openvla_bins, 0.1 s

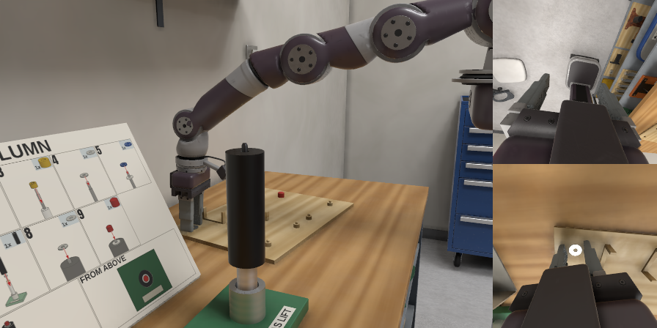R -123 131 941, -4 97 24, 33 -22 92, 34. L 586 52 288, 2 97 22, -90 -8 43, 94. Base. Camera 356, -2 -97 -22

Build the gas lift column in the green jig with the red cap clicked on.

128 128 128 128 128 128 76 128 128 128 128 128 128 255 128 128 128
